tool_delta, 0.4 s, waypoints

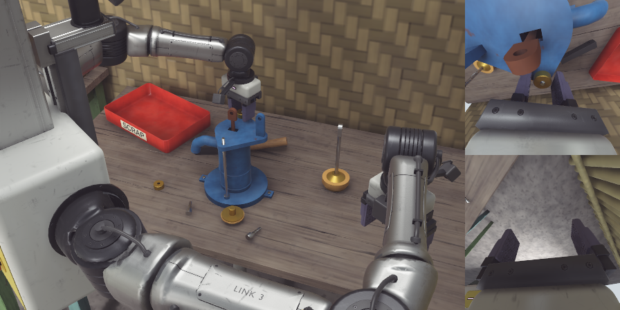R 243 726 701, 0 100 0, 61 0 -80, 94. L -10 869 1294, 0 100 0, -71 0 70, 37. Base. Camera 1083, -3 62 79, 100 4 0

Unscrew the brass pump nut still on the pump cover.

R500500500 L500501499500500572482 B500500500
